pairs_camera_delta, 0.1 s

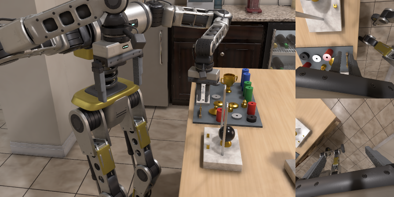R -65 -26 741, 3 90 44, -65 36 -68, 110. L 217 -2 1210, 5 88 47, -90 -16 40, 19. Camera 668, -3 -90 -44

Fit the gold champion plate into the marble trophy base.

R: position x=+0 y=+0 z=+0 rotation rx=-0.1 ry=+0.0 rz=+0.0 | L: position x=+6 y=+8 z=+51 rotation rx=-0.9 ry=-6.7 rz=-3.3
